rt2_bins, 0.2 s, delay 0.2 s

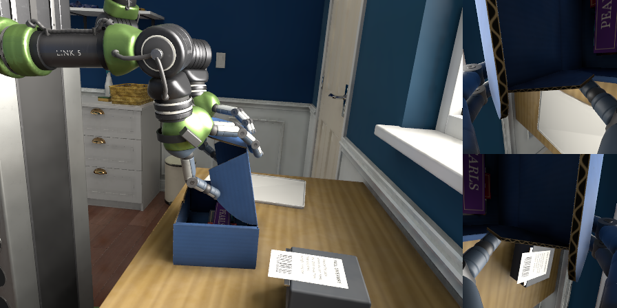R 444 -46 188, 54 54 -65, 54 37 76, 89, tips 0 -53 146, 12 53 147, -12 53 147. L 372 143 187, 76 -3 -65, -65 -8 -76, 88, tips 0 53 145, 12 -53 147, -12 -53 147. Base. Camera 646 -591 378, -34 90 -27, 93 37 6

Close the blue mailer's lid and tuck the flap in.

0 119 126 120 137 104 128 82 128 131 128 128 126 128 128 126 128 120 124 120 138 103 126 72 128 128 128 128 128 128 128 128 128 128 128 128
